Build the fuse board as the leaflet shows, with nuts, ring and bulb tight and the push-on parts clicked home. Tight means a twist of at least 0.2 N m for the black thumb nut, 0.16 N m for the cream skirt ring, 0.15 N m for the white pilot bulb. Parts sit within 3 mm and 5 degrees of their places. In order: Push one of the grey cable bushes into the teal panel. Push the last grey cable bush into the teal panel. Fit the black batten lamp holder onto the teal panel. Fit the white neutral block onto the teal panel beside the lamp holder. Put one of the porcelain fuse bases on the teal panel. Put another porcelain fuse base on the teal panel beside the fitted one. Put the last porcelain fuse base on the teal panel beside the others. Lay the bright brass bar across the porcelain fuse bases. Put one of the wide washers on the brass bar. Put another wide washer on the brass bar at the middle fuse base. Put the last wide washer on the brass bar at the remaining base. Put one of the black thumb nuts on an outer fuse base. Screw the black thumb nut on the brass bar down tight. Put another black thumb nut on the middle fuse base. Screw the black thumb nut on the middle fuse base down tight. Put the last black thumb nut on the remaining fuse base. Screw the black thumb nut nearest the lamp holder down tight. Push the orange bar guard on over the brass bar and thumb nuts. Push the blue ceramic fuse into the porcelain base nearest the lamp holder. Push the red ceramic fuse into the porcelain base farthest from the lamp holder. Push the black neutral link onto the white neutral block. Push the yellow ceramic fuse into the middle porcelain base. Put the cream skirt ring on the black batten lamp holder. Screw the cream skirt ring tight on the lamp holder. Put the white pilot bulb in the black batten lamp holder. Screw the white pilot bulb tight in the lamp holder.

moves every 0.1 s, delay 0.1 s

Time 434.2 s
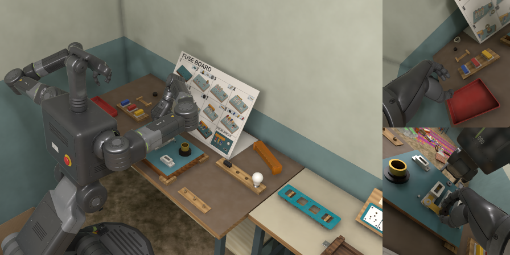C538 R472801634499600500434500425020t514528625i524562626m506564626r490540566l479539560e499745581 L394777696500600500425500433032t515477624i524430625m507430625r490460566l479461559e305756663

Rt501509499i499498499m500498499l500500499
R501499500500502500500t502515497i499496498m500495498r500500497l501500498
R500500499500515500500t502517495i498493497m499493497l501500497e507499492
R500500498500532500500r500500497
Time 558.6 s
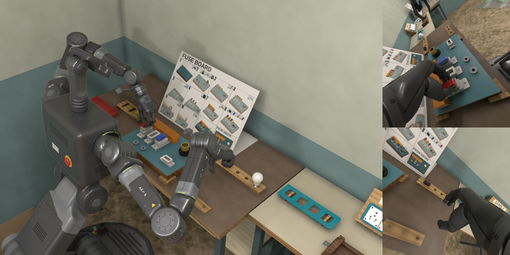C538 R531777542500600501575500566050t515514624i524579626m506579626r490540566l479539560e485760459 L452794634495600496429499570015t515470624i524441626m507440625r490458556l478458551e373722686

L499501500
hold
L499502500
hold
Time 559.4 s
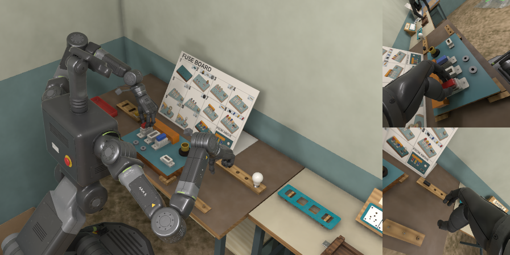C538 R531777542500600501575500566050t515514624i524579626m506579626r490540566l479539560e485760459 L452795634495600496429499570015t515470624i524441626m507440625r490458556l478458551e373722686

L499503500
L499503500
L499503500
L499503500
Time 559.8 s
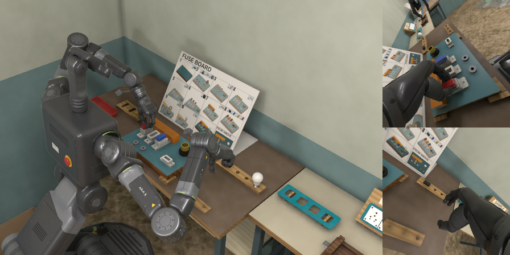C538 R531777542500600501575500566050t515514624i524579626m506579626r490540566l479539560e485760459 L452797634495600496429499570015t515470624i524441626m507440625r490458556l478458551e373723687

L499503500
L499503501
L499503501
L499503500t502478493m499510495r500499500
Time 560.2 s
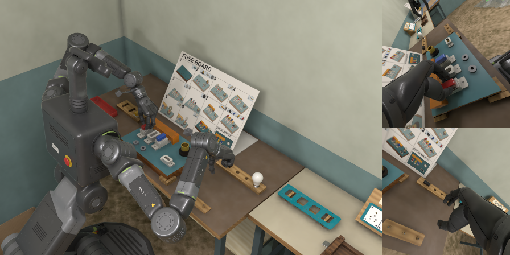C538 R530777542500600501575500566050t515514624i524579626m506579626r490540566l479539560e485760459 L452798634495600496429499570015t515470624i524441626m507440625r490458556l478458551e374723687

L499503500
L499503501501500500500
L499503501501500501500
hold
L500499501500500500500
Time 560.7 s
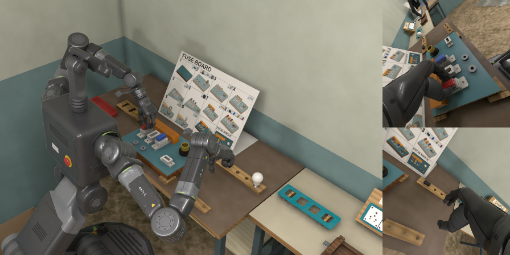C538 R530777542500600501575500566050t515514624i524579626m506579626r490540566l479539560e485760459 L452798634495600498429498570015t515470624i524441626m507440625r490457556l478458551e374723687

hold
hold
hold
hold
L499502501499500499500
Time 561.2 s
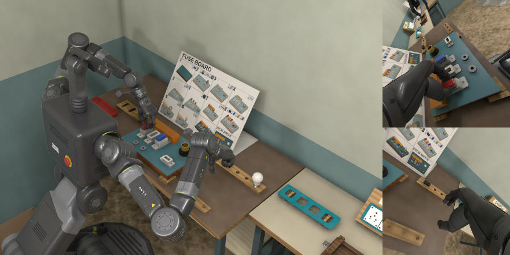C538 R530777542500600501575500566050t515514624i524579626m506579626r490540566l479539560e485760459 L452798634495600498429498570015t515470624i524441626m507440625r490457556l478458551e374723686

L499504501
hold
hold
L500501501
L500498501
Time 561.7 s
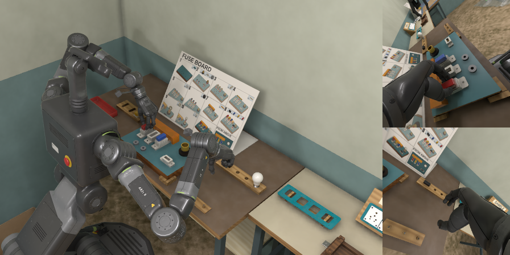C538 R530777542500600501575500566050t515514624i524579626m506579626r490540566l479539560e485760459 L452798634496600497429499570015t515470624i524441626m507440625r490457556l478458551e374723687

L499498501499500500500
hold
hold
hold
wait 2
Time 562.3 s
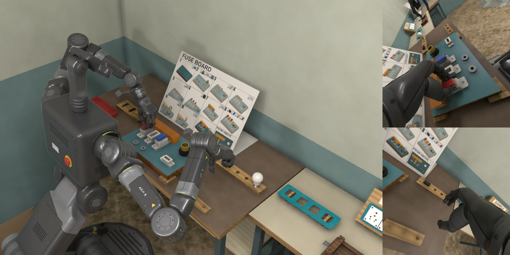C538 R531777542500600501575500566050t515514624i524579626m506579626r490540566l479539560e485760459 L452798634495600496429499570015t515470624i524441626m507440625r490457556l478458551e373724687

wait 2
L499498501500501500500t501489497i499507498m499506498
L499498501500502500500t500500499i500501500m500501500
L499499501500501500500t500501500i500499500m500499500
L499499501500499500500t500501500i500499499m500499499
Lt500502500i499498499m500498499
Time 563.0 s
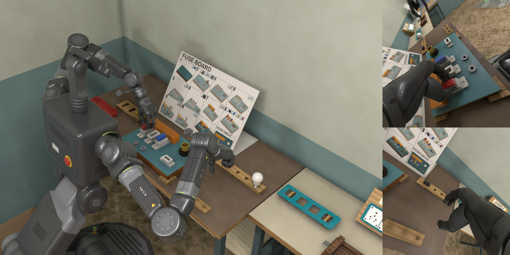C538 R531777542500600501575500566050t515514624i524579626m506579626r490540566l479539560e485760459 L452798634495600497430499571018t515472624i525439627m507438626r490457556l478458551e373724687

Lt500502500i499498500m500498500
Lt500506500i499491500m500493500r500501502l500502502
Lt500503500r500502506l501503503
Lt500501500i500495499r500501505l501502505
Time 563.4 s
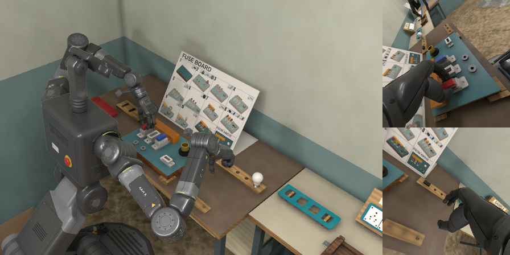C538 R531777542500600501575500566050t515514624i524579626m506579626r490540566l479539560e485760459 L452797634495600497429499570025t515475624i524435626m507435625r490457557l478459552e373724687

Ll501500504
Lr500500502l500500503
L499500500r500500502
Lr500500502l500500502
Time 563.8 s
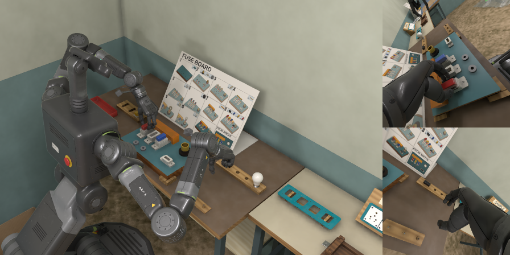C538 R531777542500600501575500566050t515514624i524579626m506579626r490540566l479539560e485760459 L452797634495600497429499570031t515476624i524430625m507430625r490459563l479461557e373724687

Lr500500502
Ll500500502
Lr500501501
Lr500501501
R500501505t500505500i500494500m500495500 L499494501r500501501
R503504513 L499483501
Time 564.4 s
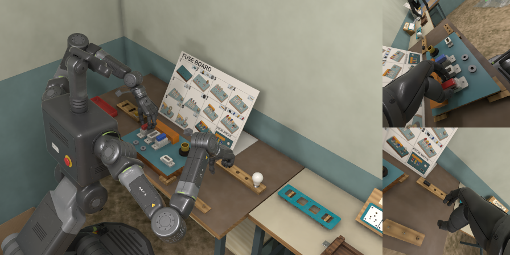C538 R531777542500600501575500566049t515515624i524579626m506579626r490540566l479539560e485760459 L452797634495600497429499570031t515476624i524430625m507430625r490460565l478461560e373724687

R506508524t500505500i500494500m500494500 L496475503500498499500
R510512534500499500500t500504500m500496500 L491472508500494500500e480487497
R512515541t500502499i500497499m500498499 L483475518500488500500e466486496
R512516545t500510498i499494498m500495498r500500498l500501498 L473481528501481500500e450491495
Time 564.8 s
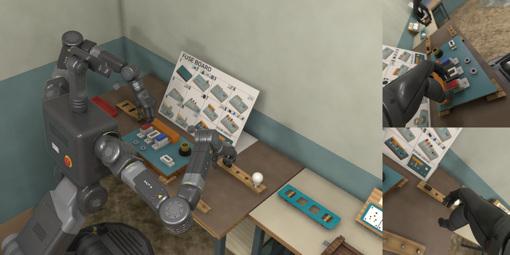C538 R534781553499600500574500567036t515521624i524572626m506572626r490540566l479539560e491752462 L450788636496600497425499566031t515476624i524430625m507430625r490460566l478461560e368720686

R512516546t499500500i500499500m500499500r499500500l500501500 L465487535501476500500e440503494
R512517547t500506500i500498500m500496500r500500499l500500499e530472538 L460491539501472500500e434517492
R513519546501499499500t500497501i500503501m500502501r500500501l500500501 L459493541502471500500e434532490
R512522544 L460495541502471501500
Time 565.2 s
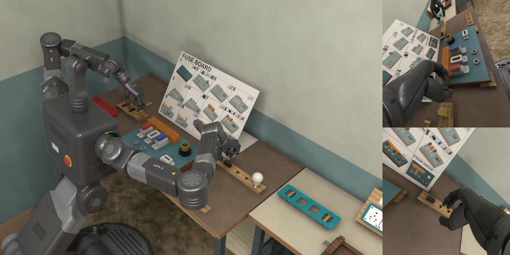C538 R540789571499600500574501567028t515526624i524568625m506568625r490540565l478539559e504738475 L436783651497600497407499536031t515476624i524430625m507430625r490460566l478461560e345721684

R511523537 L460494542502471501500
R508525526 L459494542502471500500
R504523514 L459494541502471500500
R501519505 L459494541501470501500
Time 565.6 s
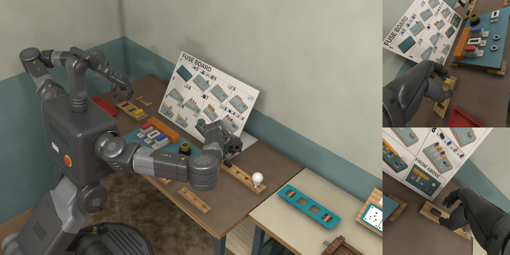C538 R544799585499600500574500568033t515523624i523571626m506571625r490540566l478539560e513734490 L420781668499600498400499495031t515476624i524430625m507430625r490460566l478461560e321737677

R500512500 L459494541501470501500
R501505499500500500500 L459494541502471501500e478533478
L462494539502473500500
R500499500 L467494535501476500500
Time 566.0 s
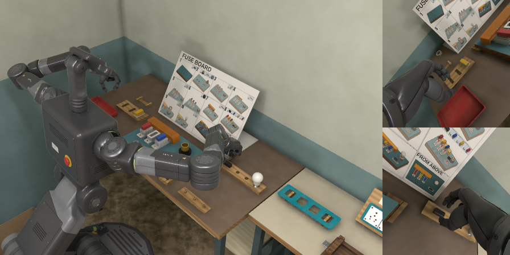C538 R544803585499600500574500568033t515523624i523571626m506571625r490540566l478539560e514735493 L403779685500600499411500455031t515476624i524430625m507430625r490460566l478461560e308752667

L473496528501480501500
L482497519501486501500
L490498511501493501500
L496498505500497501500
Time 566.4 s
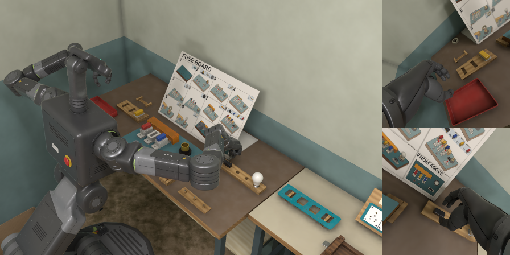C538 R544803585500600501574500568033t515523624i523571626m506571625r490540566l478539560e514735493 L394777695501600499425500434031t515476624i524430625m507430625r490460566l478461560e304758662

L499499501
hold
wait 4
L501499499
L502499499
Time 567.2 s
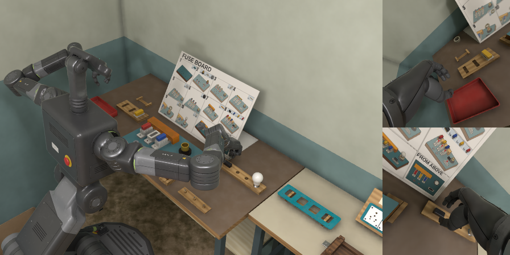C538 R544803585500600500574500568033t515523624i523571626m506571625r490540566l478539560e514735493 L393777696500600499425500433031t515476624i524430625m507430625r490460566l478461560e304758662

hold
L500499500
hold
L500499500
R500504500
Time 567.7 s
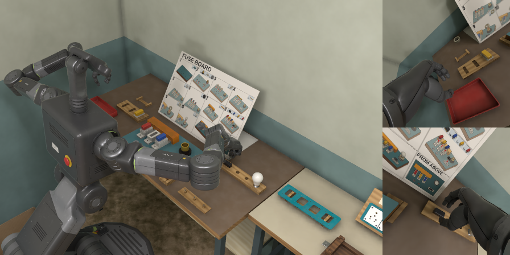C538 R544803585500600500574500568033t515523624i523571626m506571625r490540566l478539560e514735493 L394777696500600499425500433031t515476624i524430625m507430625r490460566l478461560e304757662

R501513501
R501520501
R501520501e503503507
R500514500500501499500t500505500i500495500m500495500 Le502504501
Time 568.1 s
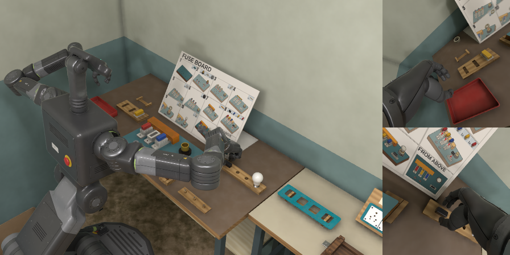C538 R544809586499600500574500568033t515523624i523571626m506571625r490540566l478539560e515737494 L394777696500600499425500433031t515476624i524430625m507430625r490460566l478461560e304757662

R500506500
R499502499500501500500i500494500m500495500
R500499500500500500500t500504500i500494500m500495500
Ri500494500m500495500
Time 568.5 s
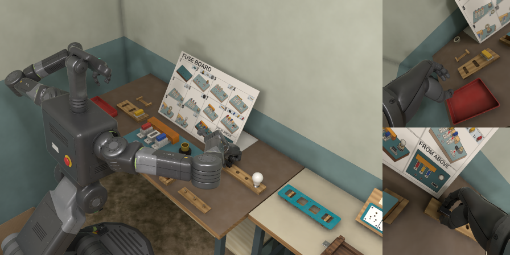C538 R544812586500600500574500567023t515528624i523565626m506566625r490540566l478539560e515737495 L394777696500600499425500433031t515476624i524430625m507430625r490460566l478461560e305758663

Rt500503500i500494500m500495500
Rt500503500i500494500m500495500
Rt500499500i500499499m500497500
Rt500507498i499495498m500497498r500500499l501500499
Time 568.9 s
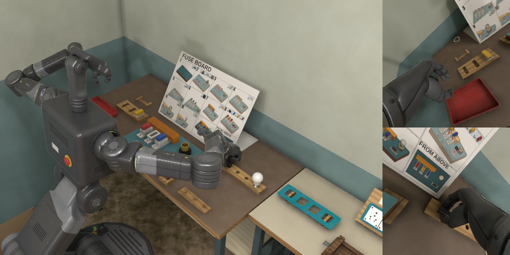C538 R545812586500600500574500567015t515530625i524560626m506561626r490540566l478539560e515737495 L394777696500600499425500433031t515476624i524430625m507430625r490460566l478461560e305758663

R499500499t501516495i498492496m500494496r500500497l501500497
Rt502522492i498489496m500491495
Rt502520493r500500497l501500497
Ri498488496r500500497
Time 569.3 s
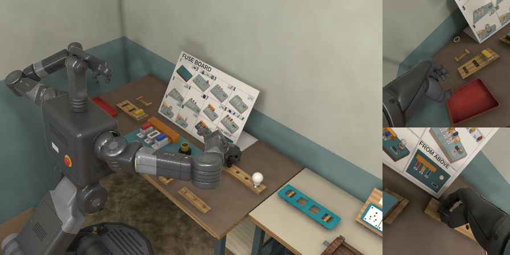C538 R545812586500600500574500567013t515532624i523560625m507560625r490540563l479539557e515737495 L394777696500600499425500433031t515476624i524430625m507430625r490460566l478461560e305758663

Rl500500498
R499499500r500500497l500500498
hold
Rr500501497l500501498
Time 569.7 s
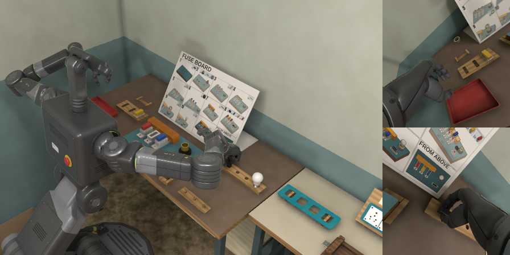C538 R544812586500600500574500567013t515532624i523560625m507560625r490540560l479540554e515737495 L394777696500600499425500433031t515476624i524430625m507430625r490460566l478461560e305758663

hold
hold
R499489499r499501499l500501498
R499477499500499500500
R496468499500495500500
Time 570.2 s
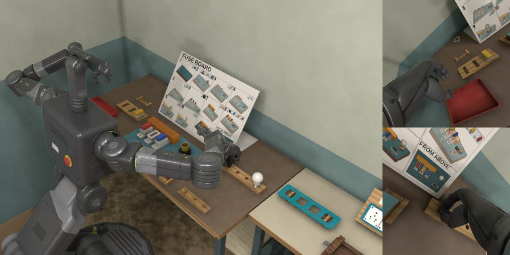C538 R544811586500600500574500567013t515532624i523560625m507560625r490541557l479541552e515737495 L394777696500600499425500433031t515476624i524430625m507430625r490460566l478461560e305758663

R492465499500489500500r500501499
R486470499500480500500
R480476499500472501500
R475485499499466501500
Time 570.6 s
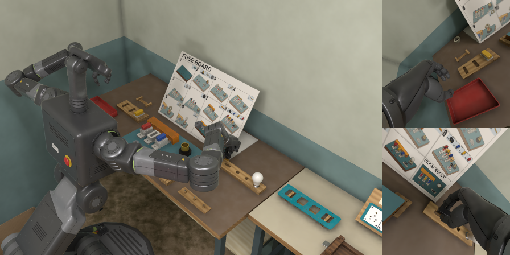C538 R541798586501600500563499578013t515532624i523559625m507560625r490542556l478541551e513735490 L394777696500600499425500433031t515476624i524430625m507430625r490460566l478461560e305758663

R473491499500463500500
R472494498500461500500
R472495498500461501500
R472495499500461501500
